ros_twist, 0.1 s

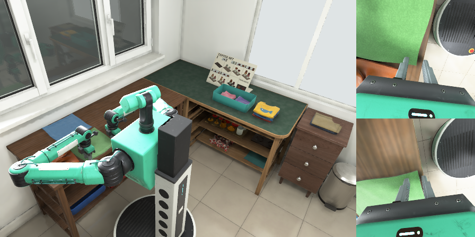R 426 -107 789, 3 -1 -100, -99 12 -4, 29. L 442 106 789, 4 -1 -100, -99 10 -4, 32. Base. Camera -588 786 1963, 41 -69 -60, -84 -54 5

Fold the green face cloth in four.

right_twist: {linear: {x: -0.004, y: 0.000, z: -0.024}, angular: {x: 0.00, y: 0.00, z: 0.00}}
right_gripper: {position: 0.029}
left_twist: {linear: {x: 0.001, y: 0.003, z: -0.023}, angular: {x: 0.00, y: 0.00, z: 0.00}}
left_gripper: {position: 0.032}
cmd_vel: {linear: {x: 0.000, y: 0.000}, angular: {z: 0.00}}
